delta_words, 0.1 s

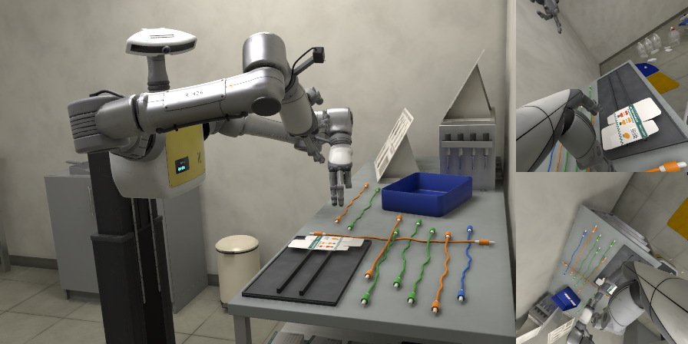R 121 127 1153, 43 5 90, 8 99 -9, 63, tips 15 28 134, 25 64 135, 5 150 123, -11 65 131. L 201 417 1556, 1 100 0, 13 0 99, 104, tips 9 10 133, 26 -108 136, 7 -112 135, -11 -44 71. Base. Camera 563, -1 21 98, 100 7 0

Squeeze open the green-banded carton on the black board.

R right 0 close 1t500500500i500500501m500500500r500500500 L left 25 down 33 near 28 tipaway 1 cw 6t500500500i500496498m500500500r500500500 B500500500
